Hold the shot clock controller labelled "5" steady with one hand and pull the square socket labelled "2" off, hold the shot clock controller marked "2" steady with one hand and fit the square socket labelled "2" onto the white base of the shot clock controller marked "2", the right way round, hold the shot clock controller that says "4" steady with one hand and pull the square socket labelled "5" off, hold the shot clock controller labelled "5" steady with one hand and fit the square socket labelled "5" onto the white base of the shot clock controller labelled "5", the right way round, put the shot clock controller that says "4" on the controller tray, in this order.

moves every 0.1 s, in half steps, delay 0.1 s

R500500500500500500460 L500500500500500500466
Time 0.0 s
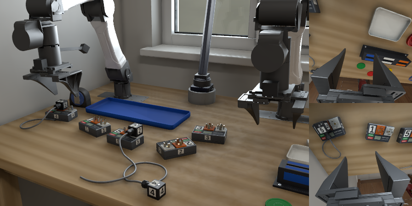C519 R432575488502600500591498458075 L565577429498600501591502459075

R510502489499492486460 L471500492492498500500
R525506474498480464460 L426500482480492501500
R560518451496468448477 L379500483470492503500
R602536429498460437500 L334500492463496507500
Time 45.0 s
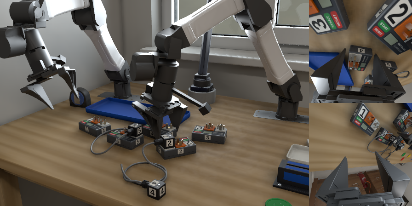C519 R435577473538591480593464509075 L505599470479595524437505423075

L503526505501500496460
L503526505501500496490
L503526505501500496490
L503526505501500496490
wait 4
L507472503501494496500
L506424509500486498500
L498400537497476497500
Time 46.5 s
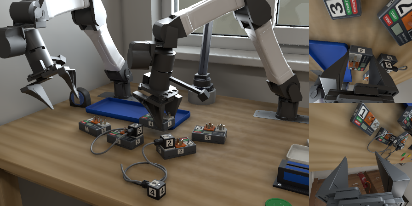C519 R435577473537591480593464509075 L504591477479595522444507417055

L433494663501470498500
L422518652
L414542633500482498500
L436570593499486496500
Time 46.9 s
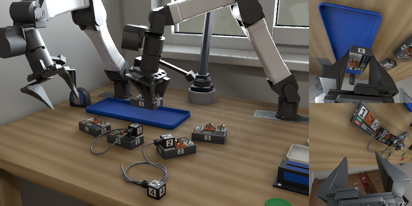C519 R435577473537591480593464509075 L496586503478595521450508414055

L461584552
L479574517498490499500
L485562499
L491554496498492500500
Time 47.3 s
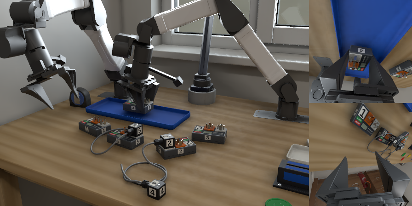C519 R435577473537591480593464509075 L490596516481596522453510412055

L493550496498494499500
L497546497
L501546496499496496500
hold
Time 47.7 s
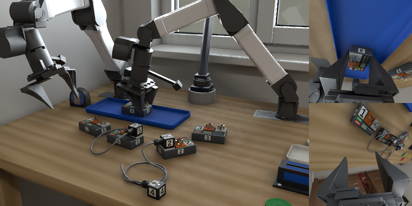C519 R435577473537591480593464509075 L489598516479595521454509412055

hold
L503546495499498496521
hold
hold
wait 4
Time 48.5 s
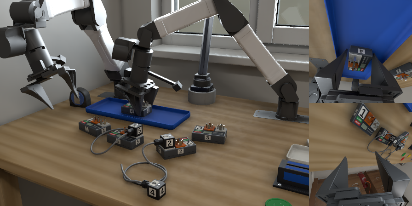C519 R435577473537591480593464509075 L489599516479595521455509411075

L499532496
L501522496
L506474499500500498500
L514424499
L525396500499500496500
L529382499499500494500
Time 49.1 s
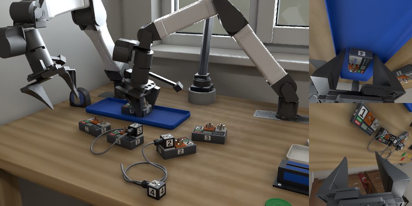C519 R435577473537591480593464509075 L489599516480596521455510411075

L516386498499500496500
L503400497
L497416497
L499442496500500498500
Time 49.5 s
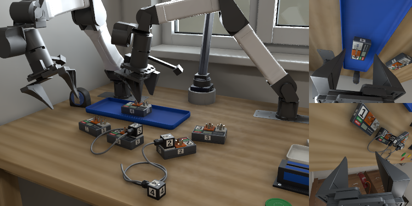C519 R435577473537591480593464509075 L489583516479596521454510411075

L510480498
hold
hold
hold
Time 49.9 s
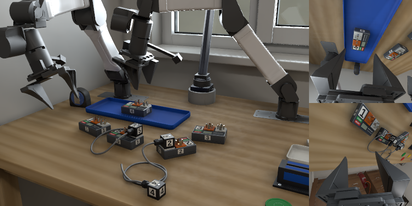C519 R435577473537591480593464509075 L488576516477595521454509411075

hold
L503510497
hold
hold
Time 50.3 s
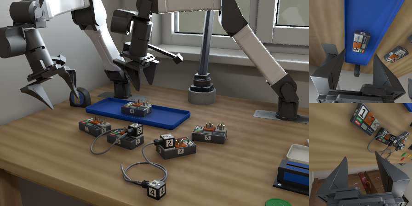C519 R435577473537591480593464509075 L489577515479596521455510411075

hold
hold
hold
hold
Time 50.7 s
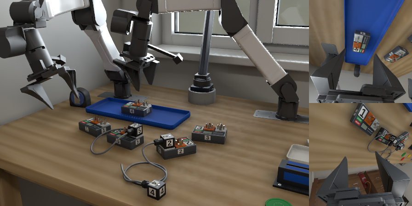C519 R435577473537591480593464509075 L489577515479596521455510411075

hold
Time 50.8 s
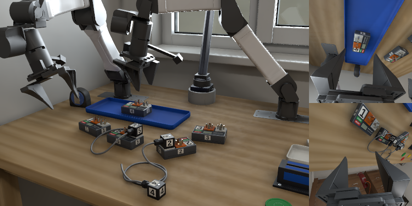C519 R435577473537591480593464509075 L489577515479596521455510411075

hold
hold
hold
hold
hold
hold
hold
hold
hold
hold
hold
hold
hold
hold
hold
hold
hold
hold
hold
hold
hold
hold
hold
hold
hold
hold
hold
hold
hold
hold
hold
hold
hold
hold
hold
hold
hold
hold
hold
hold
hold
hold
hold
hold
hold
hold
hold
hold
hold
hold
hold
hold
hold
hold
hold
hold
hold
hold
hold
hold
hold
hold
hold
hold
hold
hold
hold
R494484499
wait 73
done
